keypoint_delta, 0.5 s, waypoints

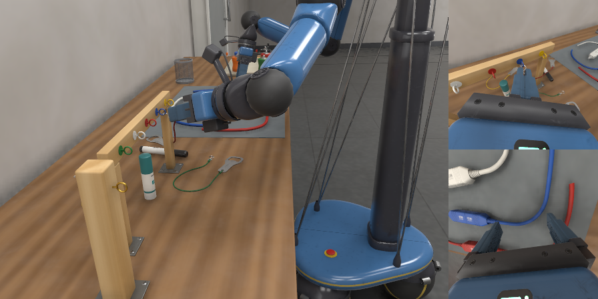R 43 358 1479, -22 95 -22, -5 22 97, 94. L -104 239 743, -76 31 58, 64 18 74, 4. Base. Camera 409, -2 40 92, 100 5 0

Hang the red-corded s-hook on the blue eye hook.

R500500500 L500501500516504519483494480 B500500500
